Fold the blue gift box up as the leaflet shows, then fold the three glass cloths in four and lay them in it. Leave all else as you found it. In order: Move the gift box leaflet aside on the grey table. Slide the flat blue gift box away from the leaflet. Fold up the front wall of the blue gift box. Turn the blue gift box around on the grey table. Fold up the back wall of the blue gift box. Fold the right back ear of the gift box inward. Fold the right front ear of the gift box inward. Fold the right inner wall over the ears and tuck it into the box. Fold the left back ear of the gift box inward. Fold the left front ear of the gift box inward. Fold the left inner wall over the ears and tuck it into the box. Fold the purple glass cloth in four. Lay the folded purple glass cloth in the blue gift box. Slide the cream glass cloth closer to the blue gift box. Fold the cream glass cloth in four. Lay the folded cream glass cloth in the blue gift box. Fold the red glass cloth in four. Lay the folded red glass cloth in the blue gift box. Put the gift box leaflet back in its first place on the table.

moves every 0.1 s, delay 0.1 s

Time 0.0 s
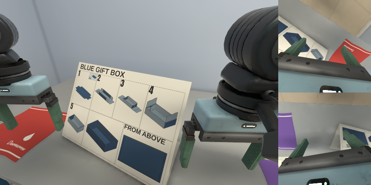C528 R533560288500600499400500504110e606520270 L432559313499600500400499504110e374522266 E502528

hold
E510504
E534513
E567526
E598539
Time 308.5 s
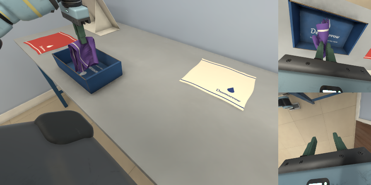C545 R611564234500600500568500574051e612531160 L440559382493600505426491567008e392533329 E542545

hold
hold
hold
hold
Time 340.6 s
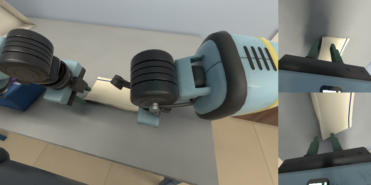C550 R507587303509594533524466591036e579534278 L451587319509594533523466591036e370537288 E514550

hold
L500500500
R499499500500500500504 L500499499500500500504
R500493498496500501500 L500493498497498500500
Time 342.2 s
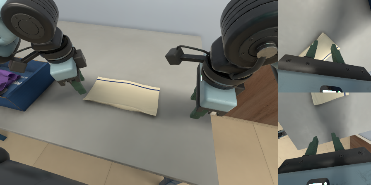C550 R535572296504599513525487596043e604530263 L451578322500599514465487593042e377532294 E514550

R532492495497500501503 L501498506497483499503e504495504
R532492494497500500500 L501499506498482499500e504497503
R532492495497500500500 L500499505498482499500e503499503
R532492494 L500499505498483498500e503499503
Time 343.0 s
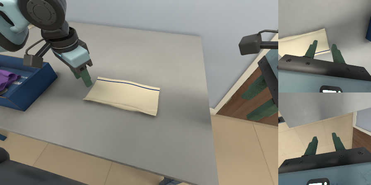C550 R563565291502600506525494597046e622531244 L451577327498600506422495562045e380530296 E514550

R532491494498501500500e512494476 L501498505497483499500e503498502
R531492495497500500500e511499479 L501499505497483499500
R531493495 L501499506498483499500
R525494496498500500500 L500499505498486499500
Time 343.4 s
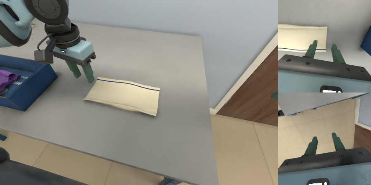C550 R577561288501600502525498597046e627528233 L452576329499600502408498539045e382530298 E514550

R517496497 L500499503499491499500
R508498499 L500500501499496499500
hold
L500500500500500500500
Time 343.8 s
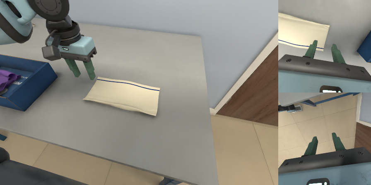C550 R585560287500600500525500597046e629529229 L452576331500600500403500525045e382530298 E514550

hold
L500501501
L500504502
L501509503500500499500
L502514505500500498500
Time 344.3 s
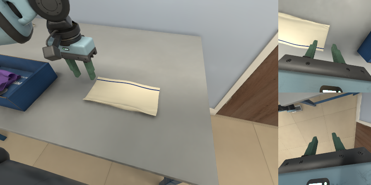C550 R585560287501600500525500597046e629529229 L452577331500600500403500525045e382530298 E514550

L502518506499500498500
L502519506499500498500
L502520505500500498500
L501519503
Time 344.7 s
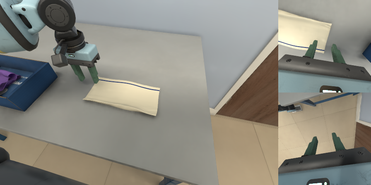C550 R585560287501600500525500597046e629529229 L453584333503600498403503525045e383534298 E514550

L500519502
L501515502e501503501
L500510501
L500505500
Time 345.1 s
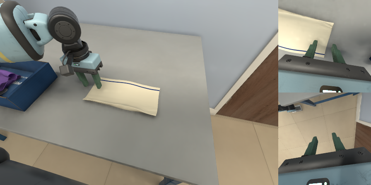C550 R585559287501600500525500597046e629529229 L453592334504600499403504525045e383537299 E514550

hold
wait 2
L500500500
L500502500
L500504500
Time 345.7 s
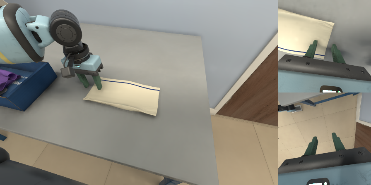C550 R585559287501600500525500597046e629529229 L453593334504600499403504525045e382537299 E514550

L500504500
L501504500
L503504499
L504505499500500499495
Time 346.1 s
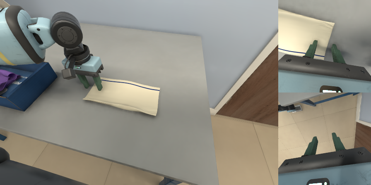C550 R585559287501600500525500597046e629529229 L453594334504600499403504525045e383537299 E514550

L504505499499500499500
L506504498499500499492
L507503498
L506503498500500498494
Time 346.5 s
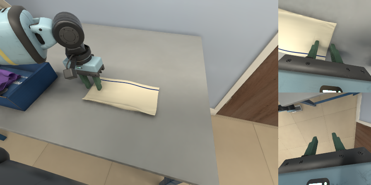C550 R585559287501600500525500597046e629529229 L454594334503600499403503525034e384537300 E514550

L505503499
L504503498499500499493
L505504498
L504504499500500500495
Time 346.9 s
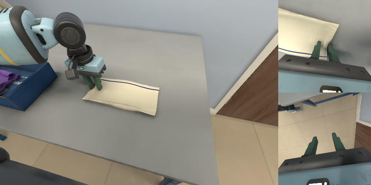C550 R585559287501600500525500597046e629529229 L456594334504600499403504525022e384538300 E514550

L504504499
L503504499499500500494
L504504499
L503504499500500500497
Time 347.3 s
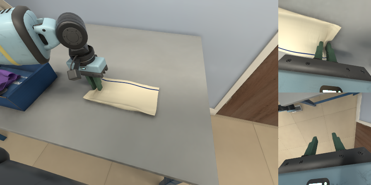C550 R585559287501600500525500597046e629529229 L457594334504600499403505525011e385538301 E514550

L504504498
hold
L502504499
hold
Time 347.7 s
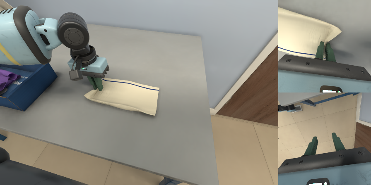C550 R585559287501600500525500597046e629529229 L458594333505600499403505525008e386538301 E514550

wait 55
L501500500
L501499499
L502495499
L502491499
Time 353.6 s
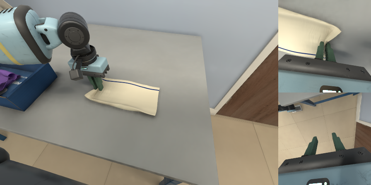C550 R585559287501600500525500597046e629529229 L458594333504600499403505525008e386538301 E514550

L503489499500500501500
L503490500
L504490500500500502500
L505490499
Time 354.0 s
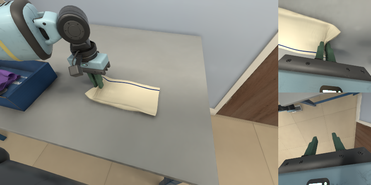C550 R585559287501600500525500597046e629529229 L460590333504600499403504525008e387536302 E514550

L505490498500500502500
L504491499
L504493500
L503495500500500501500
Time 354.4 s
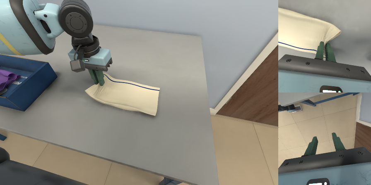C550 R585559287501600500525500597046e629529229 L462585332501600499403501525008e390534303 E514550

L501497499
hold
hold
hold
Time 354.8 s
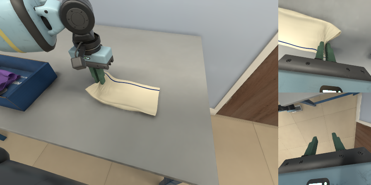C550 R585559287501600500525500597046e629529229 L462584332500600499403500525008e391533304 E514550

L503498499501500502500
L506495498502500505500
L509492498502501507500
L511489497502501509500
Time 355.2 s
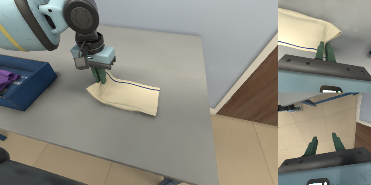C550 R585559287501600500525500597046e629529229 L464582331495600501403495525008e393532305 E514550

L512488496502500510500
L512489496502500510500
L512490496503500510500e526485506
L512491496503500510500e526479504
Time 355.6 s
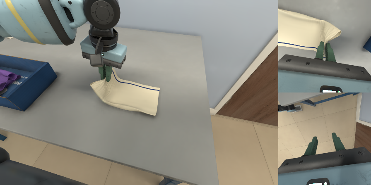C550 R585559287501600500525500597046e629529229 L469577330480598504405480525008e403527308 E514550

L514492496502500509500e530478503
L515494496502500509500e529478501
L515496496502500509500e531480500
L516496496502500509500e531485500
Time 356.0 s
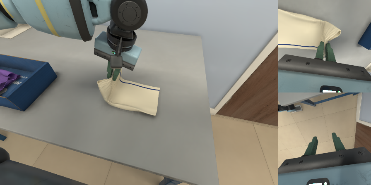C550 R585559287501600500525500597046e629529229 L475574328466594508409465524008e416518309 E514550

L516497496502500509500e532487499
L516498496502501509500e533484496
L515499496502500508500e531491497
L515501495502500508500e529498498
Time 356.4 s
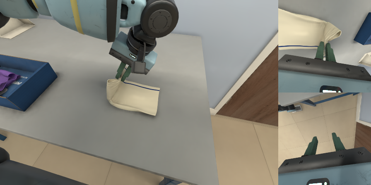C550 R585559287501600500525500597046e629529229 L482573327454588512415452523008e430511309 E514550

L515503496502500507500e529500498
L516505496502500507500e530496495
L516506496501500506500e531495493
L515506496501500506500e530500494
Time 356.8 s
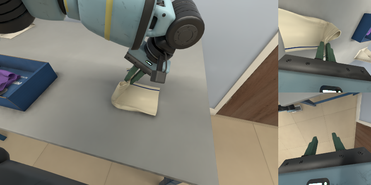C550 R585559287501600500525500597046e629529229 L489575325444582514421443521008e444510307 E514550

L515506496502501506500e526504495
L515507496502501506500e526506495
L514508496501500505500e525503493
L514509496501500504500e526501491
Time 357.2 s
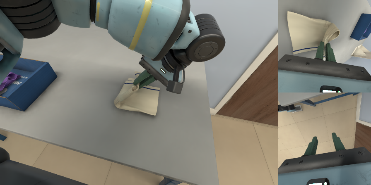C550 R585559287501600500525500597046e629529229 L495577323437576516426435520007e456511304 E514550

L514510496501500503500e522503492
L513511496500500503500
L512512497
L512513497500500501500e512515499
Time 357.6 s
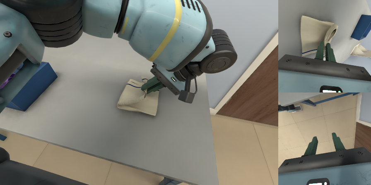C550 R585559287501600500525500597046e629529229 L501582321433573517430431519007e466513301 E514550

L511514497e509520502
L510514498e508522503
L507511498e505518503
L505507499501500500500e503513503
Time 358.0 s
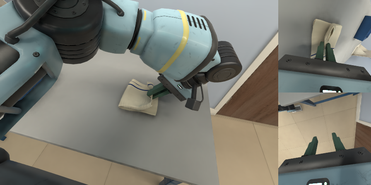C550 R585559287501600500525500597046e629528229 L506587320433572517430431519007e470521301 E514550

L502503500
hold
L500500500
hold
L500500500500500500508
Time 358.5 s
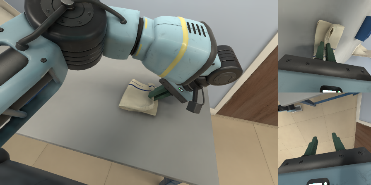C550 R585559287501600500525500597046e629529229 L507589320433572517430431518007e471524302 E514550

hold
L500499500
hold
L500499500500500500511
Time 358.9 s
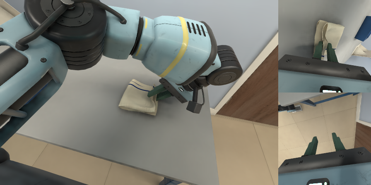C550 R585559287501600500525500597046e629529229 L507588320433572517430431518015e471524302 E514550

hold
L500498500500500500509
L500498500
L500499500
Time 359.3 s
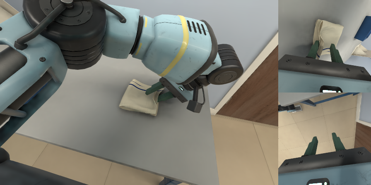C550 R585559287501600500525500597046e629529229 L507588320433572517430431518036e471524302 E514550

L500499500
hold
hold
hold
L503500499499500497500
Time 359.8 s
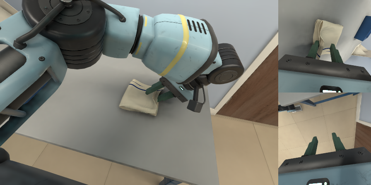C550 R585559287501600500525500597046e629529229 L507587320433572517430431518036e471524302 E514550

L507499498498500494503e497492499
L511498497498500491500e499488498
L513497497497500489503e495485498
L511493497497500488500e490486501
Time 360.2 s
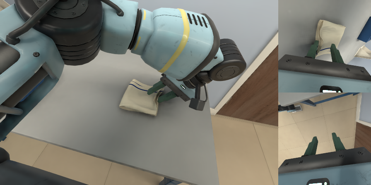C550 R585559287501600500525500597046e629529229 L510587319439578516425437520039e470521301 E514550

L508488498497500488503e484488504
L505483499497500488500e479487505
L501480500497500488500e478486505
L495482501497499488500
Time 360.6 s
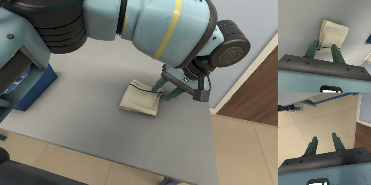C550 R585560287501600500525500597046e629529229 L513583318454588512415453523044e464516303 E514550

L489486503497499489500
L484490505497500490500
L481494505498500491500
L480496505498500492500
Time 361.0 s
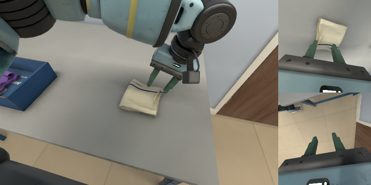C550 R585559287500600500525500597046e629529229 L509576319470595507408469524044e450511306 E514550

L480497506498500493500
L480497506498500492500e467497502
L480496505498500492500e465499501
L480496505498500492500e466501500
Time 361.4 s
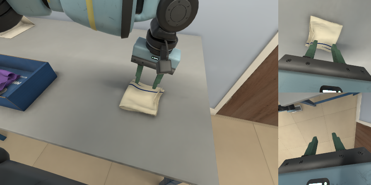C550 R585559287500600500525500597046e629529229 L500575322482598504405481525044e435511308 E514550

L480499505498500493500e466506500
L479501505498500493500e467507499
L479504505498500493500e469508498
L480506505498499493500e470509497
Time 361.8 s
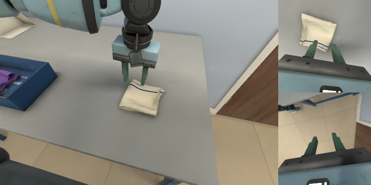C550 R585559287500600500525500597046e629529229 L491574324493600501404493526044e420513308 E514550

L481507505499500494500
L485505504499500495500
L490503502499500497500
L495501501
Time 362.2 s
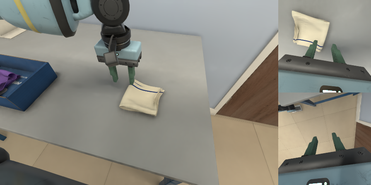C550 R585559287501600500525500597046e629529229 L483577326503600499403503525044e407516307 E514550

hold
L500500500500500500500
hold
L500501500
L501504500
